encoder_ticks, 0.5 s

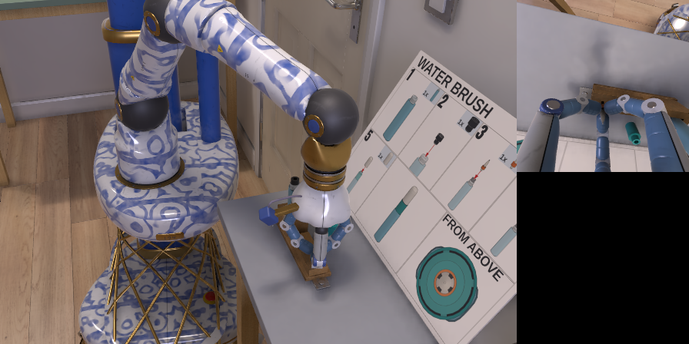R joints -20 33 17 75 -10 73 -131, 511 276 34, 0 0 -100, -98 18 0, 7, tips 0 -11 132, 10 5 132, -10 6 132. Torso joints 320. Base. Camera 1104 88 633, -80 13 -58, 15 99 1
1815,2423,2246,2903,1934,2884,554,7,0,-11,132,10,5,132,-10,6,132,320,0,0,2048

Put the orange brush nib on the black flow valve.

1818,2302,2270,2919,1962,2988,568,0,0,-6,128,2,1,126,-3,1,126,320,0,0,2048
